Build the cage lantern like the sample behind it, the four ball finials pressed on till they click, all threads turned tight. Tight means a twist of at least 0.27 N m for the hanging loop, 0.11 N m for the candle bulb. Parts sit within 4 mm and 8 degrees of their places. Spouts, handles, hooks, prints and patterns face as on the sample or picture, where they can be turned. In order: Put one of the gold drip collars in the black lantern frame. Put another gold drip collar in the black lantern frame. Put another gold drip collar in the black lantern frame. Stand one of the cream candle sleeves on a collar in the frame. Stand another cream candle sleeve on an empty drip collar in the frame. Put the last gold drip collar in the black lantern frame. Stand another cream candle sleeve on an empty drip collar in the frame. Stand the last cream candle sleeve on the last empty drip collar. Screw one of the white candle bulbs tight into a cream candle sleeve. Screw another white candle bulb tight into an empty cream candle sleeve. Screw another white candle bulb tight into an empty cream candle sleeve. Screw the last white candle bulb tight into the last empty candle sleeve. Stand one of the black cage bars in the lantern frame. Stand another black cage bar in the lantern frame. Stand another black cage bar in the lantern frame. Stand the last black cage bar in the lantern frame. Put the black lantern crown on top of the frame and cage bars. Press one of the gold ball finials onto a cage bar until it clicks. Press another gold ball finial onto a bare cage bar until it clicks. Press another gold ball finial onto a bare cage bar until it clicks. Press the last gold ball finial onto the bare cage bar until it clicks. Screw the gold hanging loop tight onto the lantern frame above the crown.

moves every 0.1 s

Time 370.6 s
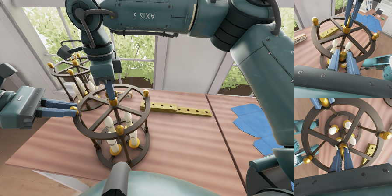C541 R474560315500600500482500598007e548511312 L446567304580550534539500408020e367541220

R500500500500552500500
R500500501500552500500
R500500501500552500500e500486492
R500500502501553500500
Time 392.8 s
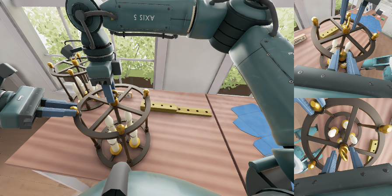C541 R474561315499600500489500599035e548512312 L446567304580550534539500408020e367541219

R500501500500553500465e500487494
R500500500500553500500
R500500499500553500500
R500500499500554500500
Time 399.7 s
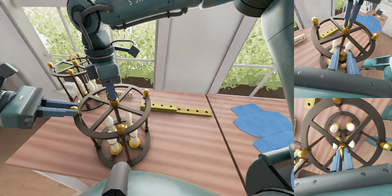C541 R473561315499600500550500414007e546495301 L447567304580550534539500408020e367541220

R500500501500503499540 L500500500500500500540
R500500501500502499540 L500500500500500500540
R500500500500501500540 L500500500500500500540
R500500500501501500540 L500500500500500500539
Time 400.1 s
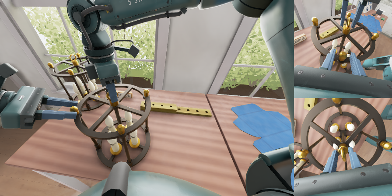C541 R473562315500600500549500413030e545495301 L447567304580550534539500408040e367541220

R500500500501501500540
R500500500500500500500
hold
hold
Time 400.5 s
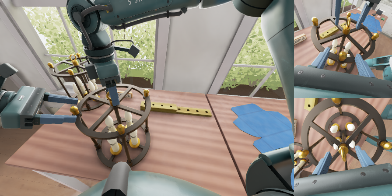C541 R473561315500600500549500413070e545494301 L447567304580550534539500408070e367541220

hold
hold
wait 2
R500492500 L500493500
R500479500 L499480500500500501500
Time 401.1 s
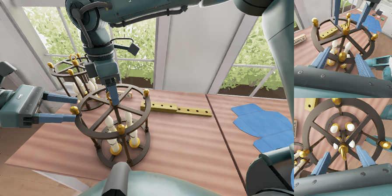C541 R474559315500600500549500413070e546494301 L447565304580550534539500408070e367541220

R503467501501499500500 L492470503499500504500
R510462503501498498500 L479469510496500509500
R522467507502494496500 L467473515494499512500
R536481512502490496500 L459478516494496512500
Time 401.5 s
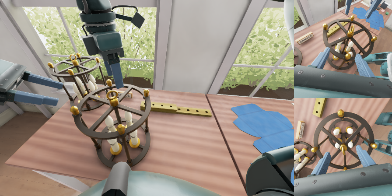C541 R478546317502600502552500415070e549490297 L438554308574560531539500408070e367536224

R547493515502486496500 L454484511495493511500
R551498516502484496500e542501500 L451490504495491510500
R550499516502484497500e542502498 L449496498495490509500
R549499515503484497500 L449500492496489508500
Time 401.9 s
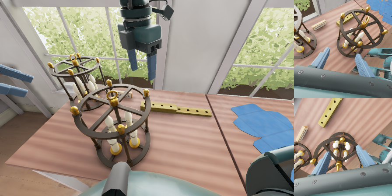C541 R501544324506600507572501430070e566490297 L415549310558574535552500415070e368535223

R545499513503486496500 L455502490496490506500
R536499510503489496500 L465502492497491505500
R522499507502493498500 L478502495498494504500
R510499503501497499500 L490501498
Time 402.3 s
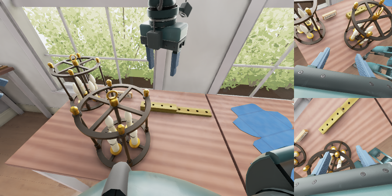C541 R515544328508599512581500441070e579493296 L402550307549578538561500421070e367537218

hold
hold
hold
hold
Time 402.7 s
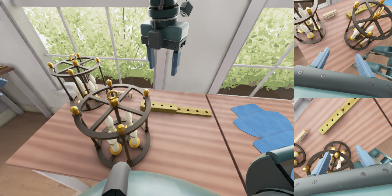C541 R515544328509599512581500441070e580493296 L402549307549578538561500421070e367537218

hold
hold
hold
hold
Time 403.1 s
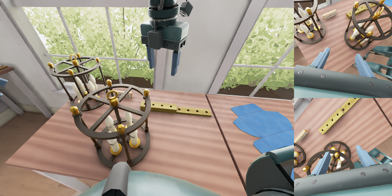C541 R515544328509599512581500441070e580493296 L402550307549578538561500421070e367537218

hold
hold
hold
hold
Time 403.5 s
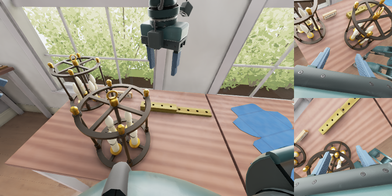C541 R515544328509599512581500441070e580493296 L402550307549578538561500421070e367537218

done
